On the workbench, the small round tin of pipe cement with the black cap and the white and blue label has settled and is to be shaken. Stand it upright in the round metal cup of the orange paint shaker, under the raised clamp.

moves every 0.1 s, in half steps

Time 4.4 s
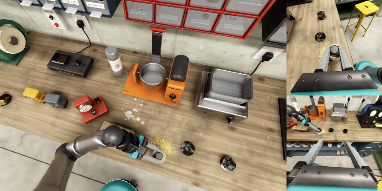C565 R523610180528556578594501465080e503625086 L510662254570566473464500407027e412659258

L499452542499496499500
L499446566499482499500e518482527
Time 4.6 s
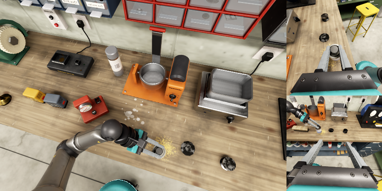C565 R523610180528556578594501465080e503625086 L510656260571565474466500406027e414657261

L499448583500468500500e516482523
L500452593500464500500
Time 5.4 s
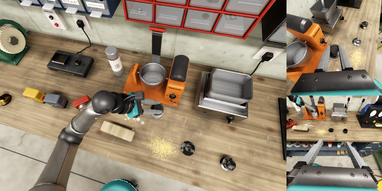C565 R523610180528556578594501465080e503625086 L510638302574566515521500402027e420646273

L497466602501460499500
L496470600501460499500
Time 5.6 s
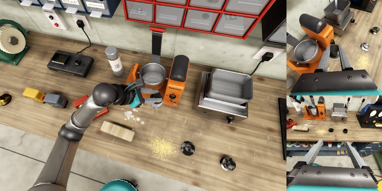C565 R523610180528556578594501465080e503625086 L509635313571565527535500406027e421642276

L496472600500462500500
L494476602500462500500
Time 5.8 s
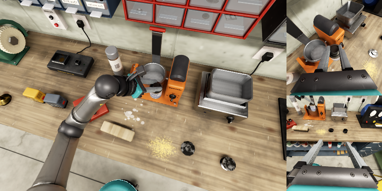C565 R523610180528556578594500465080e503625086 L509632324566566536548500412027e423637279

L493480603501462499500
L493490603501462499500
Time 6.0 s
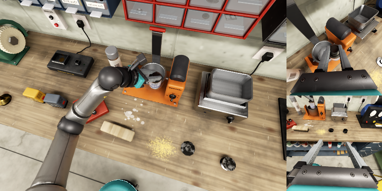C565 R523610180528556578594500465080e503625086 L508630336561565545560500420027e425633281

L493500600500464500500
L493518583500476500500
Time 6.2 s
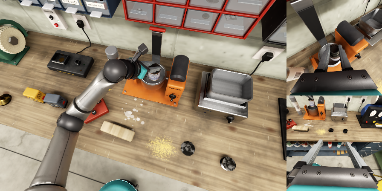C565 R523610180528556578594500465080e503625086 L507631346554566552570500428027e426628284

L495536562500488500500
L498564535
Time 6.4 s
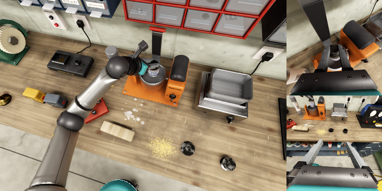C565 R523610180528556578594500465080e503625086 L507636352553566554572500430027e427627284

L500580514503498500500
L500580500
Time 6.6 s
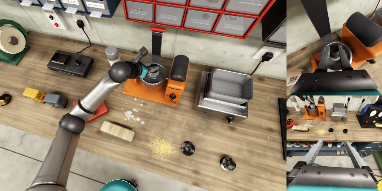C565 R523610180528556578594501465080e503625086 L507645353552565555572500431027e427631282

L500564494500500500500
L499546493
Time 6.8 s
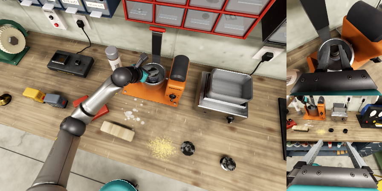C565 R523610180528556578594501465080e503625086 L507651352552565555572500431027e426635281

L499528496
L500510500
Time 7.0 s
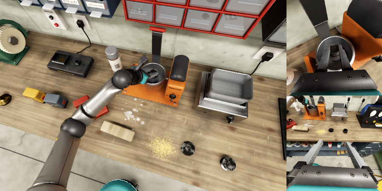C565 R523610180528556578594501465080e503625086 L507654352552565555572500431027e426637280

L500504500
hold
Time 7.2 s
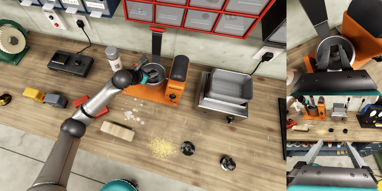C565 R523610180528556578594501465080e503625086 L507654352552565555572500431027e426637280

hold
L499502499500500500515
